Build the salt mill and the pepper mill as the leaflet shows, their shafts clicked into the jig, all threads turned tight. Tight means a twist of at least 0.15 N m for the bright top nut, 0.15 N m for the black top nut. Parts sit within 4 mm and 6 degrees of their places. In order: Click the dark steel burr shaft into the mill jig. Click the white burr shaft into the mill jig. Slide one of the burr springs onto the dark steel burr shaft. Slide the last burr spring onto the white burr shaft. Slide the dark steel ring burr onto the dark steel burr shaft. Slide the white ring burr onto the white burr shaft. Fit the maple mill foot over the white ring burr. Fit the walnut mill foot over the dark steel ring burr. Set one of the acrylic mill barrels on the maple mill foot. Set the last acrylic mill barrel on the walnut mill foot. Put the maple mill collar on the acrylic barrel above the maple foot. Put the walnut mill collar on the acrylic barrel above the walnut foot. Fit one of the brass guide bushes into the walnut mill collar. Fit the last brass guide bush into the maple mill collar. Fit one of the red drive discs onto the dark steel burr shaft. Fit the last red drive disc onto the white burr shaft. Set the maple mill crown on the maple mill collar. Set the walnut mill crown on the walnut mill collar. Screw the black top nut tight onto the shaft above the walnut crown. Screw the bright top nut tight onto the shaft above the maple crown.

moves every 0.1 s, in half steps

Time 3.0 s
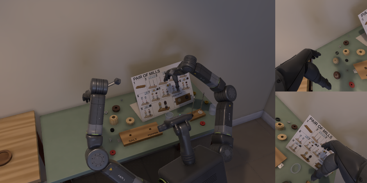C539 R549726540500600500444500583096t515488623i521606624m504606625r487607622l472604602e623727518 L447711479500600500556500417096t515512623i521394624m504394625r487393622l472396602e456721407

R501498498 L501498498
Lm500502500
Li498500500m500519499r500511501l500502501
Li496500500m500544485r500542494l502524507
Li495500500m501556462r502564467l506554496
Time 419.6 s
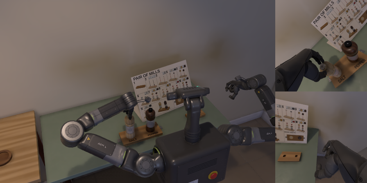C539 R637748542461592497493500600029t516517607i516577607m506543574r490540566l479540559e687747460 L486744495500600500521500402029t515475624i524431626m506431626r490460566l478461560e431697419

L498498502500506500500t500495500i500506500m500506500
Lt500495500
L496500499t500495500i500506500m500506500
Lt500501500i500506500m500506500
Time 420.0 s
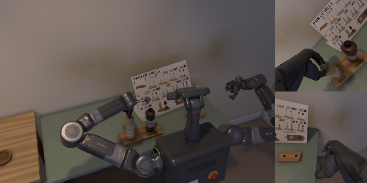C539 R637748542461592497493500600029t516517607i516577607m506543574r490540566l479540559e687747460 L486744495500600500519500402019t515472625i524438626m507437626r490460566l478461560e431698419

Li500504500m500501500
Lt501487496i499506498m499506497r500500499l501500499
L498500498500506500500t502473491i498511495m499511494r500500497l501500497
L498500498500530498500t503465485i497515493m499515492e491514480
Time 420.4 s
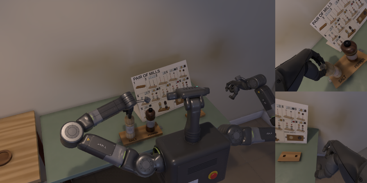C539 R637748542461592497493500600029t516517607i516577607m506543574r490540566l479540559e687747460 L486744495499600500516500401016t516470624i524439625m506439625r490460564l479461558e431698418

L498498498500560498500t503467486r500500497
L496498499500584498500i497516494m499516493r500500497l500500498
L498498500500598500500i497517493l501500498
L498498500502608500500t497469487i497518493m500514494r500500497l501499498e483560503
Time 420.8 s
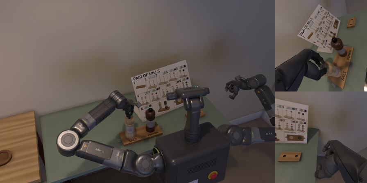C539 R636748542461592497493500600029t516517607i516577607m506543574r490540566l479540559e687747460 L486744495500600499463499407014t522468624i523438626m504441625r490460561l479460555e427705413

L498498500502612500500i497519493r500500497l500499498e487562526
L498498500502604498500
L500498498500594500500t493469486r500499497l500500498
L500498498500566500500
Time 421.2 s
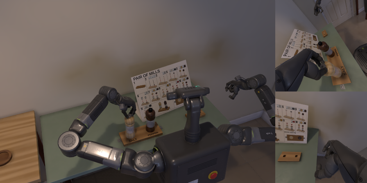C539 R636748542461592497493500600029t516517607i516577607m506543574r490540566l479540559e687746460 L486744495500600500415500448014t522468624i523438626m505441625r491460558l479460553e426714419

L500498498500534500500t491470486i498520492l500499498
hold
Lt490470486r499499499
L498498498500502500500
hold
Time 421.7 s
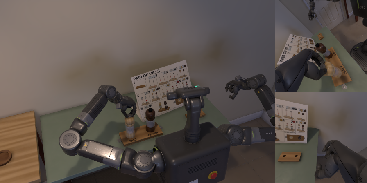C539 R636748542461592497493500600029t516517607i516577607m506543574r490540566l479540559e687746460 L486744495500600500410500456014t520468624i524438626m505440625r490459556l478459551e426715422

Lt491469486i497518493r500498499
L498498500500504500500
L498498500500516500500t490469486
L498500500500526500500
L498500500500534500500t489470486
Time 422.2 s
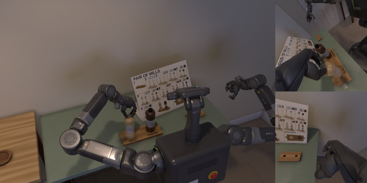C539 R637748542461592497493500600029t516517607i516577607m506543574r490540566l479540559e687746460 L486744495501600500407501463014t519468624i523438626m505440625r490457556l478459551e427716424

L498498500500532500500
hold
hold
hold
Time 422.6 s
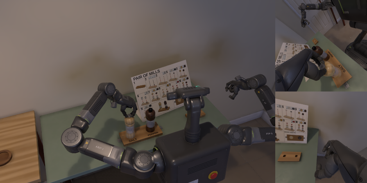C539 R636748542461592497493500600029t516517607i516577607m506543574r490540566l479540559e687746460 L486744495501600500403501476015t517468624i523438626m505439625r490457556l478459551e427716427

L498498502500502502500t493480493i499512496m500510496
Lt498495499i500503499m500503499
Lt500501500i500499500m500499500
Lt500501500i500498500m500498500
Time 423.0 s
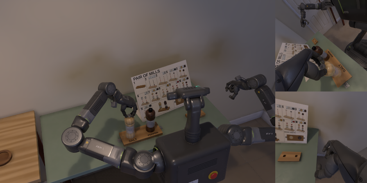C539 R637748542461592497493500600029t516517607i516577607m506543574r490540566l479540559e687746460 L486744495500600500403500476018t519471624i523437626m505438626r490457556l478459551e428716427

L498500500t499501500i499498500m500498500
Lt499502500i499498500m500498500
Lt498506500i500494500m500493500r500501502l500501502
Lt497509500i501492500m501491500r500503503l500501504
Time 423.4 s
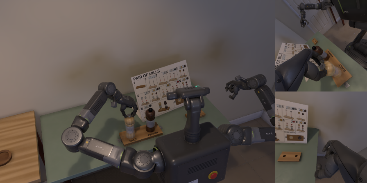C539 R636748542461592497493500600029t516517607i516577607m506543574r490540566l479540559e687746460 L486744495500600500403500476027t517475624i522432626m505433626r490458557l478459552e428716427

Lt498506500r500502506l500501503
Lt498503500i501497500r500501504l501501505
Lt499500500m501499500
Lr500500502l501501504
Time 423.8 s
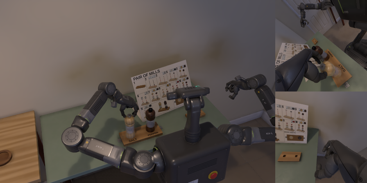C539 R636748542461592497493500600029t516517607i516577607m506543574r490540566l479540559e687746460 L486744495500600500403500477036t515479624i524427626m506428626r490459562l479460557e428716427

Lr500500502l500500502
Lr500500502
Lr500500502l500500501
Lr500500502
Lr500500502
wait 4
L496498497
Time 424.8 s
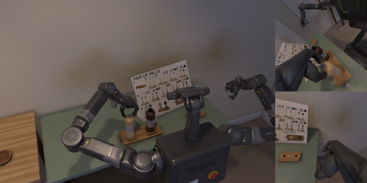C539 R636748542461592497493500600029t516517607i516577607m506543574r490540566l479540559e687746460 L486744495500600500403500476036t515479624i524427626m506428626r490460566l478461560e428716427

hold
hold
hold
L498498498500498500500t500503500i500497500m500497500
L498498498500494500500t500509500i500492500m500491500
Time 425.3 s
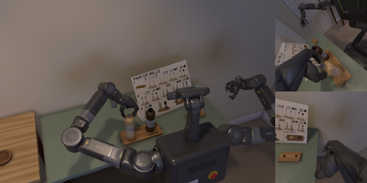C539 R636748542461592497493500600029t516517607i516577607m506543574r490540566l479540559e687746460 L486744495500600500403500476039t515480624i524426626m506426626r490460566l478461560e428716427

Lt500512500i500489500m500488500
L498498500t500509500
L498490500
L498478498500502500500e502486500
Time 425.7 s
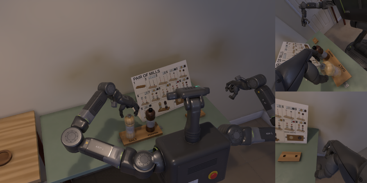C539 R636748542461592497493500600029t516517607i516577607m506543574r490540566l479540559e687746460 L486743495500600500403500474059t515490625i524416626m506416626r490460566l478461560e427716427

L491456492500504498500e503478496
L481442484
L459440466500504500500
L436452450
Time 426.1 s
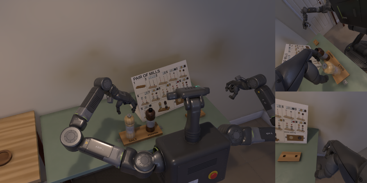C539 R637748542461592497493500600029t516517607i516577607m506543574r490540566l479540559e687746460 L481733491500600500403500477060t515490625i524416626m506416626r490460566l478461560e428712425

L420470437
L417484434
L433494445
L454498463500500500500
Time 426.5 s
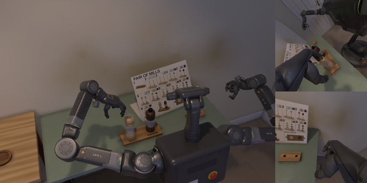C539 R636748542461592497493500600029t516517607i516577607m506543574r490540566l479540559e687746460 L467730480500600500403500477060t515491625i524416626m506416626r490460566l478461560e425715413

L477498482
hold
hold
hold
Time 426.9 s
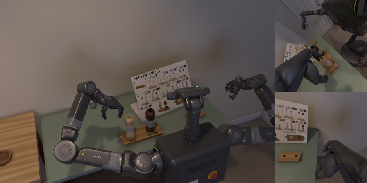C539 R636748542461592497493500600029t516517607i516577607m506543574r490540566l479540559e687746460 L466730479500600500403500477060t515491625i524416626m506416626r490460566l478461560e424716410

hold
hold
hold
hold
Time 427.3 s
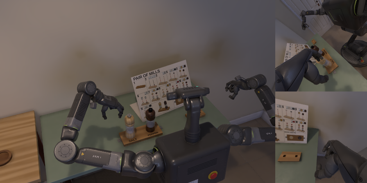C539 R636748542461592497493500600029t516517607i516577607m506543574r490540566l479540559e687746460 L466730479500600500403500476060t515491625i524416626m506416626r490460566l478461560e424716410

hold
hold
hold
hold
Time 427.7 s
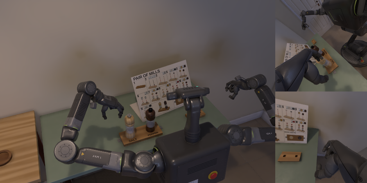C539 R636748542461592497493500600029t516517607i516577607m506543574r490540566l479540559e687746460 L466730479500600500403500476060t515491625i524416626m506416626r490460566l478461560e424716410

done
